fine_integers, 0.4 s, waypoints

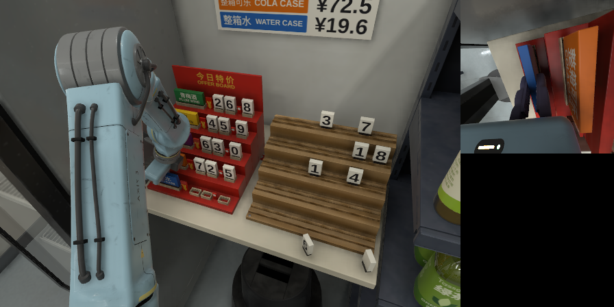R 515 298 59, 0 34 -94, 100 0 0, 11. Base. Camera 78 -176 678, 63 36 -69, 41 -91 -11
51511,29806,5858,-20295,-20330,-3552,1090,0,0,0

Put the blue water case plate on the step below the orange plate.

51515,29776,5458,-20299,-20335,-3550,2610,0,-5,0
